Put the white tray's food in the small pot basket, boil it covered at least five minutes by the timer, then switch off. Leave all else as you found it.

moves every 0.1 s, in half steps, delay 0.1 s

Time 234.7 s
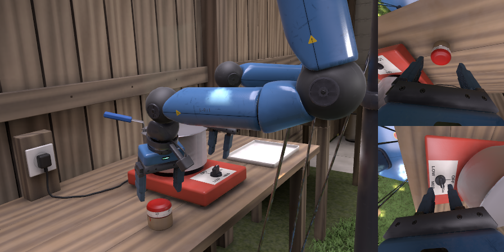C513 R517577477487598516412481543034e602519487 L476584433486595528411500455083e551518374

hold
hold
hold
hold
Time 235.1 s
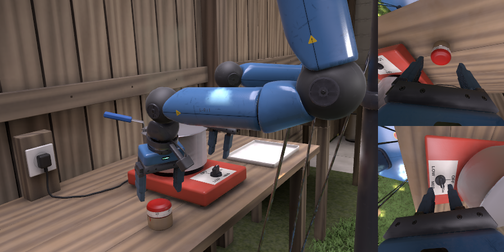C513 R517577477487598516412481543034e602519487 L476584433486595528411500455083e551518374

hold
hold
hold
hold
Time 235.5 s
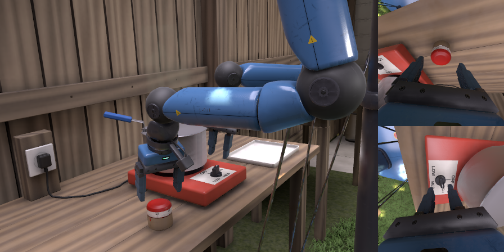C513 R517577477487598516412481543034e602519487 L476584433486595528411500455083e551518374

hold
hold
hold
hold
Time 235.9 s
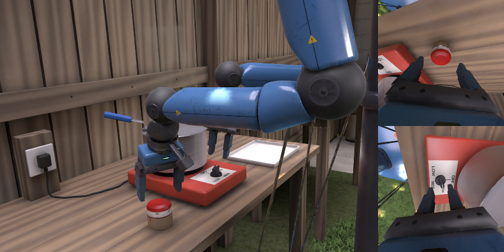C513 R517577477487598516412481543034e602519487 L476584433486595528411500455083e551518374

hold
hold
hold
hold
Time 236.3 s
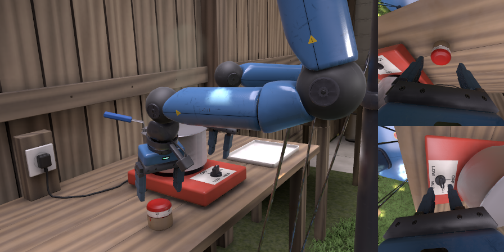C513 R517577477487598516412481543034e602519487 L476584433486595528411500455083e551518374

hold
hold
hold
hold
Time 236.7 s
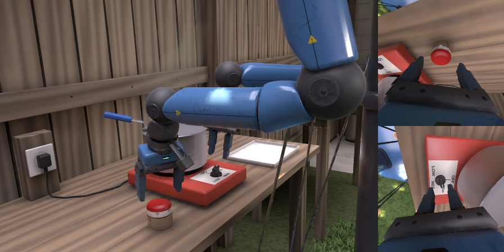C513 R517577477487598516412481543034e602519487 L476584433486595528411500455083e551518374

hold
hold
hold
hold
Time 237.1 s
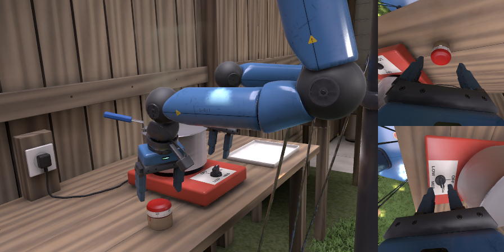C513 R517577477487598516412481543034e602519487 L476584433486595528411500455083e551518374

hold
hold
hold
hold
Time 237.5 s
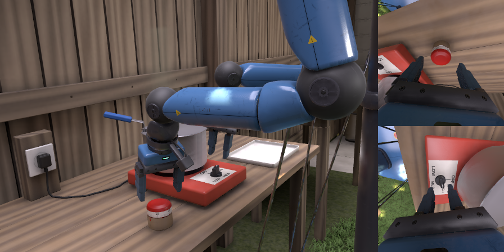C513 R517577477487598516412481543034e602519487 L476584433486595528411500455083e551518374

hold
hold
hold
hold
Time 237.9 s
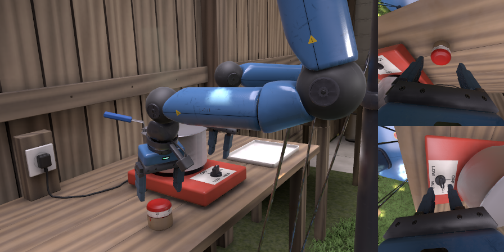C513 R517577477487598516412481543034e602519487 L476584433486595528411500455083e551518374

hold
hold
hold
hold
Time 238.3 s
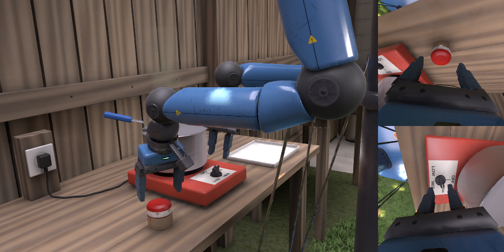C513 R517577477487598516412481543034e602519487 L476584433486595528411500455083e551518374

hold
hold
hold
hold
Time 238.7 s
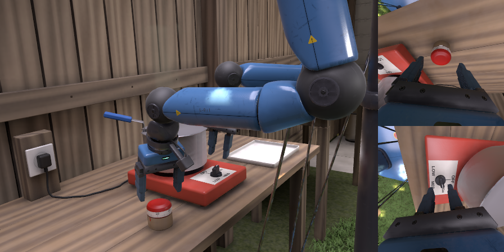C513 R517577477487598516412481543034e602519487 L476584433486595528411500455083e551518374

hold
hold
hold
hold
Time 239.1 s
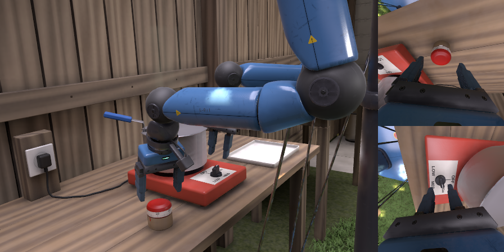C513 R517577477487598516412481543034e602519487 L476584433486595528411500455083e551518374

hold
hold
hold
hold
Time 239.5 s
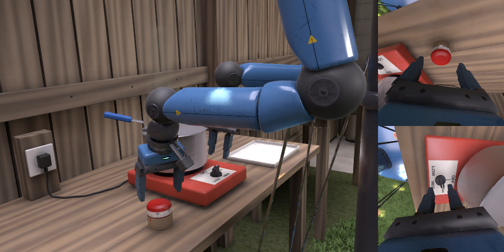C513 R517577477487598516412481543034e602519487 L476584433486595528411500455083e551518374

hold
hold
hold
hold
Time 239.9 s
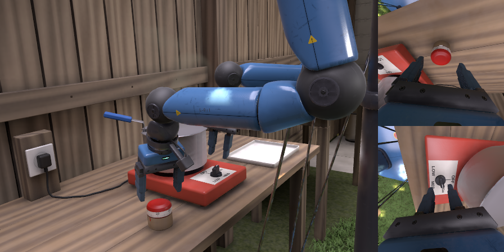C513 R517577477487598516412481543034e602519487 L476584433486595528411500455083e551518374

hold
hold
hold
hold
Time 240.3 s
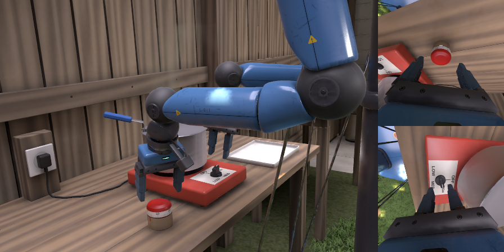C513 R517577477487598516412481543034e602519487 L476584433486595528411500455083e551518374

hold
hold
hold
hold
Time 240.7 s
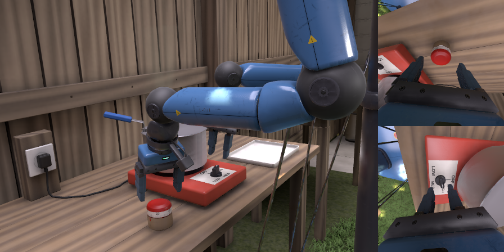C513 R517577477487598516412481543034e602519487 L476584433486595528411500455083e551518374

hold
hold
hold
hold
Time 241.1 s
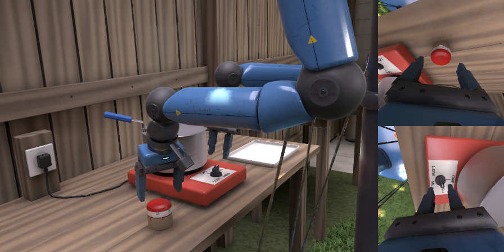C513 R517577477487598516412481543034e602519487 L476584433486595528411500455083e551518374

hold
hold
hold
hold
